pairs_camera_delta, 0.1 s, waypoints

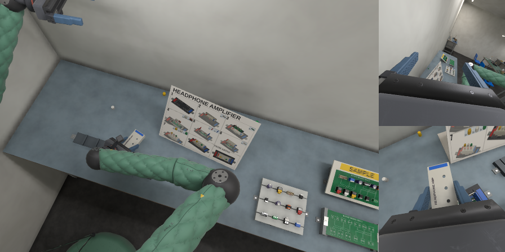R -270 79 1178, 42 -23 88, 82 51 -26, 55. L -309 -347 750, 99 15 7, -9 85 -52, 110. Camera 1230, 5 -39 -92

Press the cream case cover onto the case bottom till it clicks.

R: position x=-1 y=+4 z=-1 rotation rx=-0.7 ry=+3.6 rz=+7.8 grip=-11 | L: position x=+1 y=+1 z=+0 rotation rx=+0.1 ry=+0.0 rz=+0.0
